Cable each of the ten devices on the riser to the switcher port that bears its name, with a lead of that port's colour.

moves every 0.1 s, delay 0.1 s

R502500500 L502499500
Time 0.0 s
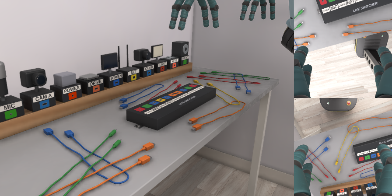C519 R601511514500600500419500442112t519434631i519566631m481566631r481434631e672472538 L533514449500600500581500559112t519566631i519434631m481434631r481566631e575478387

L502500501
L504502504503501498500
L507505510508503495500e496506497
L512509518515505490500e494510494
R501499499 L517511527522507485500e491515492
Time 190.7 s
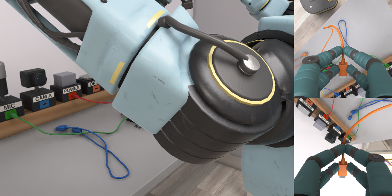C519 R493509435431570516511532406000t519498630i519507631m481512631r481487631e593514429 L482509395500600500402500482000t519507632i519493632m481487631r481513631e462483327

B505501491
B506500490
B506500489
B507501488
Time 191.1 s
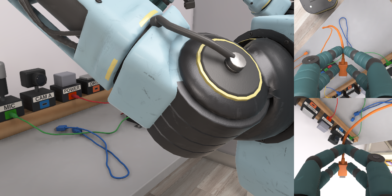C519 R495509439431570518509532406000t519498630i519507631m481512631r481487631e595514430 L483509399500600500401500484000t519507632i519493632m481487631r481513631e461483332

B507501487
B508501486
B508501486
B508501485
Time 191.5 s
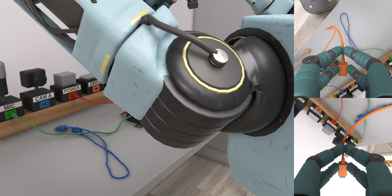C519 R498509445432570521505532405000t519498630i519507631m481512631r481487631e598514433 L484509406500600500401500489000t519507632i519493632m481487631r481513631e460483340

B509501484
B509501483
B510501483
B510501483
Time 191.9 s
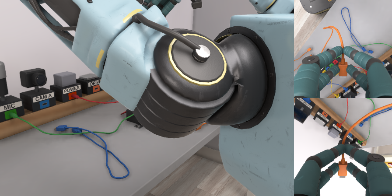C519 R501509450433570523501532405000t519498630i519507631m481512631r481487631e600514434 L486509412500600500400500493000t519507632i519493632m481487631r481513631e459483347

B510501483
B510501482
B510501481
B510501481
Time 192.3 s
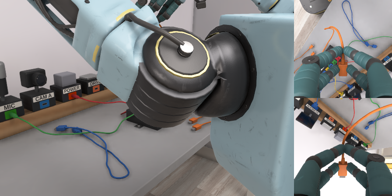C519 R505509457434570527496532405000t519498630i519507631m481512631r481487631e604514436 L488509420500600500400500498000t519507632i519493632m481487631r481513631e458483356

B510501482
B511502482
B511502481
B511501481
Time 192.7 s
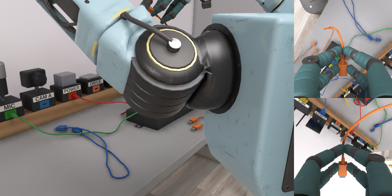C519 R510509464436570530491532406000t519498630i519507631m481512631r481487631e607514438 L491509428500600500400500503000t519507632i519493632m481487631r481513631e457483366

B510501481
B510501481
B510501482
B510501482
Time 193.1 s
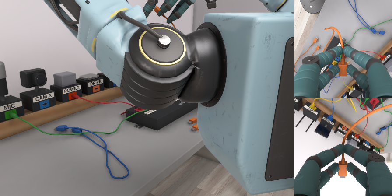C519 R516509472437570534486532406000t519498630i519507631m481512631r481487631e611514439 L495509436500600500400500509000t519507632i519493632m481487631r481513631e457483376

B510501483
B510501483
B509501484
B509501484
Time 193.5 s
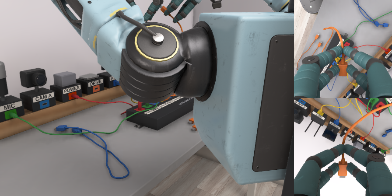C519 R521509478439570537481532407000t519498630i519507631m481512631r481487631e615514441 L498509444500600500401500514000t519507632i519493632m481487631r481513631e458483385

B509501484
B508501485
B508501486
B507501487
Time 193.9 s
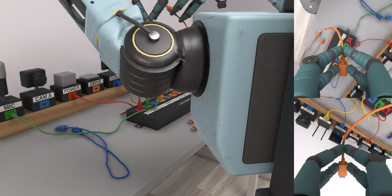C519 R526509483441570540477532408000t519498630i519507631m481512631r481487631e618514442 L502509450500600500402500518000t519507632i519492632m481487631r481513631e459483394

B507501487
B506501488
B506501489
B506501490
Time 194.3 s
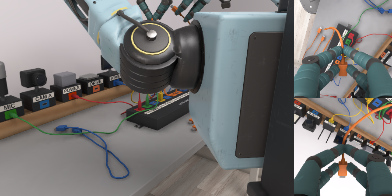C519 R531509488443570542473532409000t519498630i519507631m481512631r481487631e621514443 L505509455500600500402500522000t519507632i519492632m481487631r481513631e460483402

B505500491
B504500493
B504500494
B503501494
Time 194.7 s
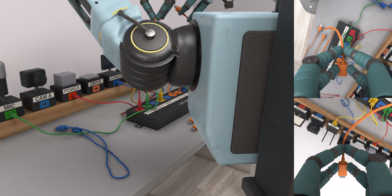C519 R533509490444570543471532410000t519498630i519507631m481512631r481487631e623514443 L507509459500600500403500524000t519507632i519492632m481487631r481513631e461483405

B503501495
B502500496
hold
hold
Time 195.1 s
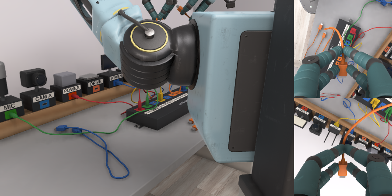C519 R535509492444570544470532410000t519498630i519507631m481512631r481487631e624514444 L508509461500600500403500526000t519507632i519492632m481487631r481513631e461483408

hold
hold
hold
hold
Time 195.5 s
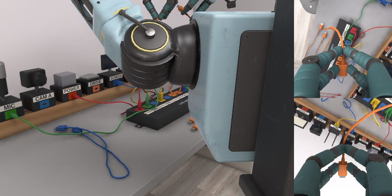C519 R535509492444570544470532410000t519498630i519507631m481512631r481487631e624514444 L509509460500600500403500526000t519507632i519492632m481487631r481513631e461483408

hold
hold
hold
hold
R493499515 L489499501e497499496
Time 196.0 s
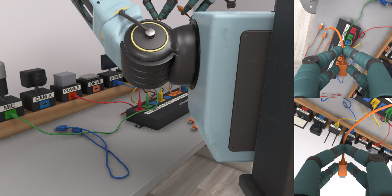C519 R535509492444570544470532410000t519498630i519507631m481512631r481487631e624514444 L509509461500600500403500526000t519507632i519492632m481487631r481513631e461483408

R485499533 L477499503e493499491
R476499552 L461499506e487502488
R470501562 L450500507e484507489
R471516557502500500500 L442499509e482513492
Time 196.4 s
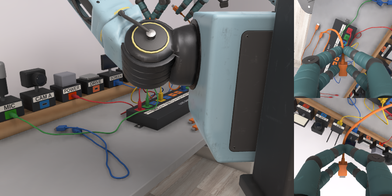C519 R529508505444571543470531410000t519498630i519507631m481512631r481487631e613510443 L499509462500600500403500526000t519507632i519492632m481487631r481513631e458484405

R474536544504499500500 L439499509e483515493
R478548531511492497500 L437502510e485514494
R479551524520484495500 L439506512
R479548521531475491500t499532475 L444516516
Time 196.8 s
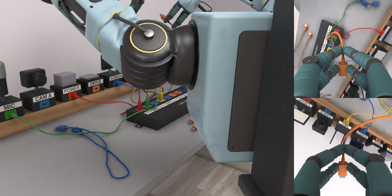C519 R522519517443569544475536410000t519498630i519507631m481512631r481487631e602510441 L482509465501600500403501526000t519507632i519492632m481487631r481513631e454487403

R480546518540468488500 L450527519
R485543510547466485500 L464539522500495501500
R492540500551465483500 L478548523501489501500
R500536490553467482500 L493554524501480501500e497516509
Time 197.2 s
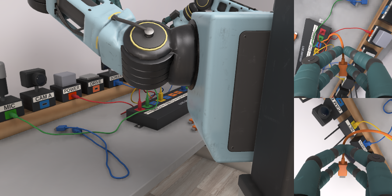C519 R515533522436558551509571430000t519498630i519507631m481512631r481487631e602521442 L467518472501600500403501524000t519507632i519492632m481487631r481513631e450492403

R505533482554469481500e550526504 L502558524501471501500e500515511
R510531477554472480500e554508503 L505560523501464501500e502514513
R513530473554475480500e552495501 L506561523501459501500e503516514
R516530472554477479500e547496498 L505562522501456500500e504517516
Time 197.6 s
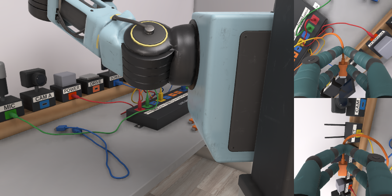C519 R516542518429540558541591488000t519498630i519507631m481512631r481487631e616530444 L466536479500600500400500494000t519507632i519492632m481487631r481513631e450497406

R518529470555479478500e541505495 L505563522502454500500e505518516
R519530470555482477500e536519492 L503563521502455500500e507518518
R519530470556484477500e531531489 L502563519502457500500e507519517
R518534472557488477500e525541485 L499558516502463500500e507519515
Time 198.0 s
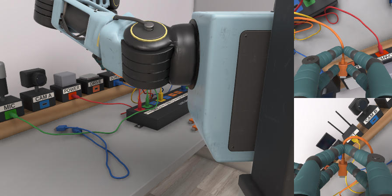C519 R521551510424522561557567548000t519498630i519507631m481512631r481487631e631532443 L467555486499600501414499448000t518507632i519492632m481487631r481513631e451502410

R516538476557491477500e518548482 L498552512502470500500e506518513
R512539482550494481500e509549481 L497541509502478500500
R507536488541496485500e501548481 L497532506501485500500
R503526493527498490500e496537485 L498520503501491500500
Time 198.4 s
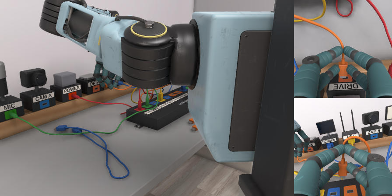C519 R526563503421503561561509579000t519498630i519507631m481512631r481487631e638548436 L465572491498600501436500423000t518507632i519492632m481487631r481513631e453508415

R501515496
hold
hold
hold
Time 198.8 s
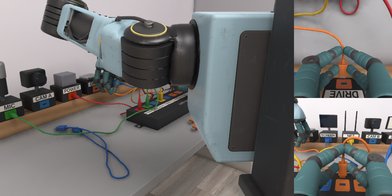C519 R526567503420499560560496580000t519498630i519507631m481512631r481487631e637554434 L465575491498600502439500421000t518507632i519492632m481487631r481513631e453509415

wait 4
R502498499
hold
hold
R501499499
hold
hold
R501506498500501500500 L495499502500500499500
R501512498 L489499505499501499500
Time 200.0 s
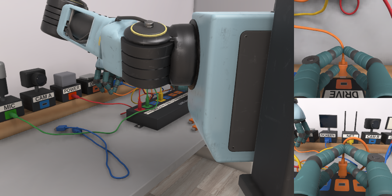C519 R526567503420499560560496580000t519498630i519507631m481512631r481487631e637554434 L465575491498600502439500421000t518507632i519492632m481487631r481513631e453509415

R501514498 L487500507
R501512498500501500500 L489500506
R501509498 L492499505
R501508498 L494499504
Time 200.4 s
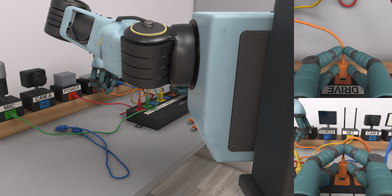C519 R526571502421499561561496579000t519498630i519507631m481512631r481487631e636557433 L461576494500600501439500421000t518507632i519492632m481487631r481513631e454511417

L496499503
hold
hold
R500503500 L498500501
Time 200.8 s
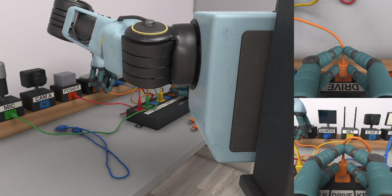C519 R527572502421499562562496579000t519498630i519507631m481512631r481487631e636558432 L460575494500600501438500421000t518507632i519492632m481487631r481513631e455511418

hold
hold
R500504500 L496499502
R500506499 L494499504
R500508499 L492499506
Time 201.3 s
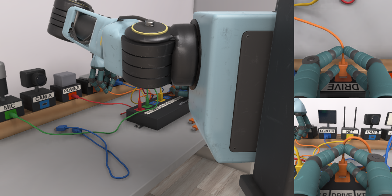C519 R527572502421499562562496579000t519498630i519507631m481512631r481487631e636558432 L460575494500600501438500421000t518507632i519492632m481487631r481513631e455511418

R500509499 L491499507
R500511500 L491501506
R500511500 L492502505
R499511501 L492504505
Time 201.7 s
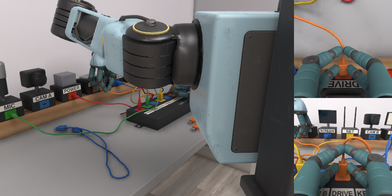C519 R527573502421498562562496579000t519498630i519507631m481513631r481487631e635560431 L460574495500600500438500421000t518507632i519492632m481488631r481513631e457512419

R498511502
R497510502 L493504505
R496510503 L494504504
L496503503
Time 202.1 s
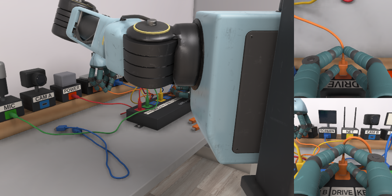C519 R528573502421497562562496579000t519498630i519507631m481513631r481487631e635561431 L460575495500600500438500421000t518507632i519492632m481487631r481513631e457512420

R497509502 L498502501
R498506501
R499503500
R500499500 L497501501501500500500
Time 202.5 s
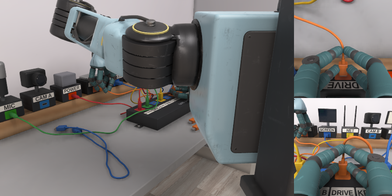C519 R527574502421498562562496579000t519498630i519507631m481513631r481487631e634560431 L460575495500600501439500421000t518507632i519492632m481487631r481513631e456512419

hold
hold
hold
hold
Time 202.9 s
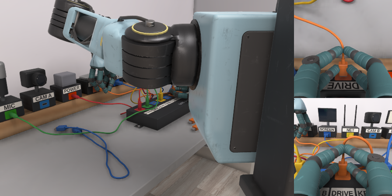C519 R527574502421499561561496579000t519498630i519507631m481512631r481487631e635559431 L460575495500600501439501421000t518507632i519492632m481487631r481513631e455512418

L495500503
L494499504
L492498505
L491499506
L491501506
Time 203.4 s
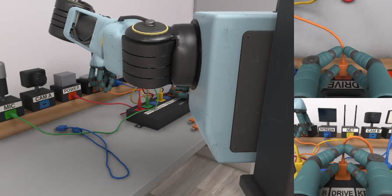C519 R527574502421499561561496579000t519498630i519507631m481512631r481487631e635559431 L459575495500600501439501421000t518507632i519492632m481488631r481513631e456512419

L492503505
L492504505
L492506505
hold
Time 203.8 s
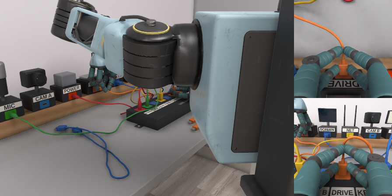C519 R527574502421499561561496579000t519498630i519507631m481512631r481487631e635560431 L459575495500600500439500421000t518507632i519492632m481488630r481513631e456512419

L493504504
L498501500
L501500498
hold
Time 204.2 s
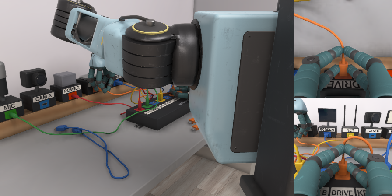C519 R527574502421499562561496579000t519498630i519507631m481512631r481487631e635559431 L459575495500600501439501421000t518507632i519492632m481488630r481513631e456512419

hold
hold
hold
Rt499531475i500456458m500456462r500545463 L501500499t500465473i500547455m500544463r500455462
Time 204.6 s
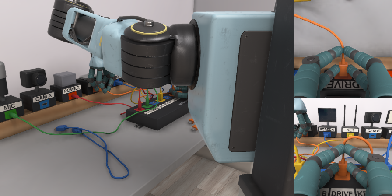C519 R527574502421499562562496579000t519498630i519507631m481512631r481487631e635559431 L459575495499600501439501421000t518507632i519492632m481488630r481513631e455512418

R500499499t499521484i500465472m500464474r500536475 Lt500474482i500538470m500535475r500463475
Rt499499496i500490492m500487493r500513493 Lt500496494i500511491m500513493r500486493
Rt499483501i500512500m500507500r500494500 L501499498t500512499i500489499m500493500r500506500
R503499497t500481501i500516500m500509500r500492500 L501496498t500514500i500485500m500491501r500508500
R507499494t500483502i500517502m500510501r500492501 L501491498t500515501i500482501m500490501r500509500
R513499489t500493501i500509501m500506501r500495501 L501484498t500506500i500491500m500494500r500506500
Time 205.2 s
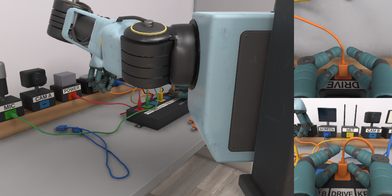C519 R527574502421500562562496579013t518484630i519514630m481517630r481482630e636559431 L459575495500600501439501421014t518516630i519486631m481483630r481517631e455512418

R517498486t500499500i500502500m500502500r500498500 L502477498t500501500i500498500m500498500r500502500
R521495482t500501500 L503468497t500498500m500501500e504485500
R522490481m500499500r500501500 L504461496r500499500
R517480485497500501500 L504462496
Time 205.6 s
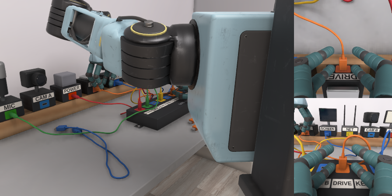C519 R531574499421500562562496579028t519478631i519522631m481522631r481478631e641558430 L459570495500600502439501421028t518522631i519478631m481478631r481523631e455509417

R511470491492500503500e518468509 L503467497
R505463495480501507500e512453517 L503470498
R502460496468502511500e510442519 L504469499499502500500
R502460493456504515500 L510465498500503500500
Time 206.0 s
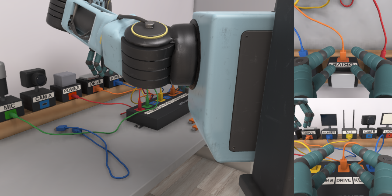C519 R535565495422503562562508578028t519478631i519522631m481521631r481479631e648545433 L460558494500600501439501421027t518521631i519478631m481479631r481522631e456504417

R502461489448507518500 L517464497500504500500
R502464485444510519500 L525466496500505500500
R502468483442513520500 L530470496500506500500
R502471480443516519500 L535475496499507500500
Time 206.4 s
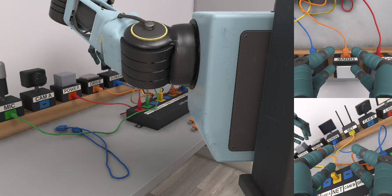C519 R536554493423519561561551561028t519478631i519522631m481521631r481479631e650530436 L464548494500600501436501423027t518521631i519478631m481479631r481522631e458501417

R502474478443519519500 L538479495499507500500
R501475476444522518500e496470500 L540482494499507500500
R501477474445525517500e494480501 L541484494500507500500
R501478471447528516500 L541486494500506500500
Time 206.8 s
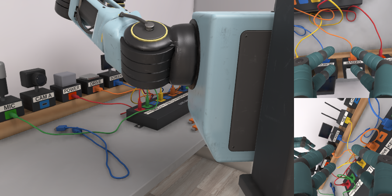C519 R536545486429542557549587498028t519478631i519522631m481521631r481479631e649515437 L477540493500600501430500429027t518521631i519478631m481479631r481522631e461497418

R501479468448530515500 L542487495500506500500e515490506
R502480466451532514500 L541488494500505500500e516490506
R502480464454532512500 L540488495500505500500e517491506
R502480463463528509500 L536489495e515493506
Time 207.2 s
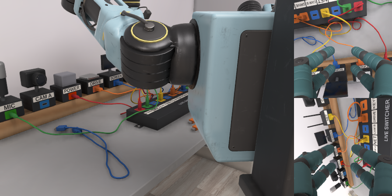C519 R537539477438560550524575439027t519478631i519522631m481521631r481479631e646510438 L489536491499600501425500434027t518521631i519478631m481479631r481522631e466494419

R502481465473521506500 L531491495e513495506
R502487474484513503500 L521494496
hold
hold
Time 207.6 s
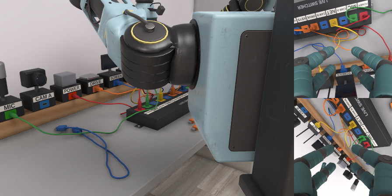C519 R537534467443570544504556417027t519478631i519522631m481521631r481479631e644507438 L498534490499600501424500435027t518521631i519478631m481479631r481522631e468492421

hold
R500499499
L501499499
hold
hold
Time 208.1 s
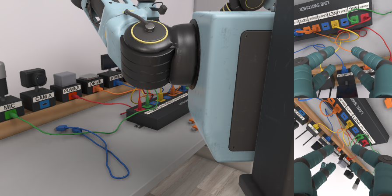C519 R537534466444571544502554416027t519478631i519522631m481521631r481479631e643506438 L499534490500600501424500435027t518521631i519478631m481479631r481522631e469492421

B500500502
B502499509
B504497519
B507495529
B508493538
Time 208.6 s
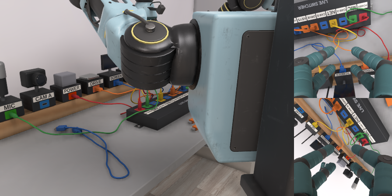C519 R534534466443571542505554416027t519478631i519522631m481521631r481479631e640507443 L495534489500600501426500433027t518521631i519478631m481479631r481522631e467492418

B510492548
B512491556
B514490563
B516489570
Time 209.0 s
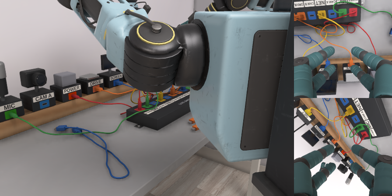C519 R521534466437571533517554417027t519478631i519522631m481521631r481479631e629506460 L479533483500600501437500423027t518521631i519478631m481479631r481522631e461492408

B517489575
B518488579
B518488582
B518487584
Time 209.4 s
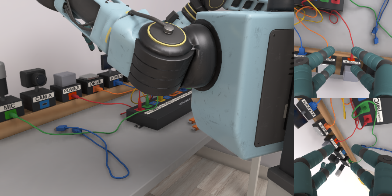C519 R504534463432571520533554422027t519478631i519522631m481521631r481479631e614506475 L460534472499600500452500412027t518521631i519478631m481479631r481522631e457492396

B518487584
B518487583
B518488581
B518488578
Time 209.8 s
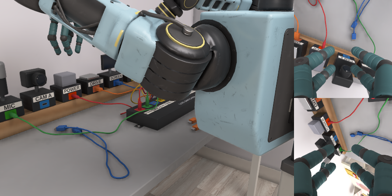C519 R482534453429571501552554434027t519478631i519522631m481521631r481479631e580506495 L437534449499600500478500402027t518521631i519478631m481479631r481522631e455492373

B517489573
B515490567
B513491560
B511491553
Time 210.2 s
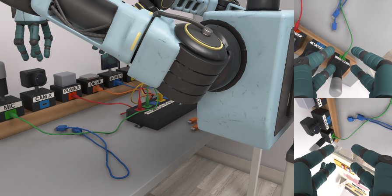C519 R467534441431571487565554446027t519478631i519522631m481521631r481479631e556506503 L424534429499600500499500400027t518521631i519478631m481479631r481522631e457492358

B509493544
B507494535
B506496525
B504497515
